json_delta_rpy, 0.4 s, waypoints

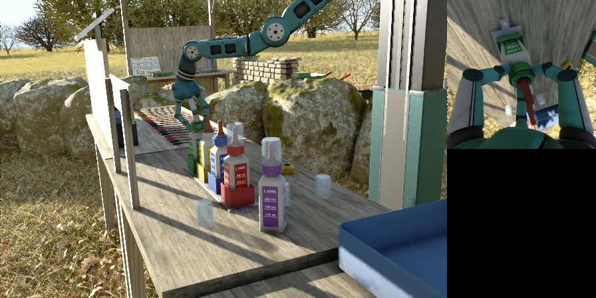R 551 -244 966, -21 17 -96, -73 62 27, 43, tips 0 -30 151, 26 15 151, -25 14 151. Base. Camera 967 1092 1250, -34 -90 -26, -93 37 -5

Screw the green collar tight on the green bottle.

{"arm": {"position": {"x": -1.5, "y": -0.2, "z": 1.5}, "rotation": {"roll": 0.0, "pitch": -0.1, "yaw": -45.8}, "grip": 0.18, "thumb": {"thumb_x": 0.0, "thumb_y": 25.4, "thumb_z": -11.3}, "index": {"index_x": -30.6, "index_y": -17.8, "index_z": -18.7}, "middle": {"middle_x": 29.4, "middle_y": -16.7, "middle_z": -17.6}}}
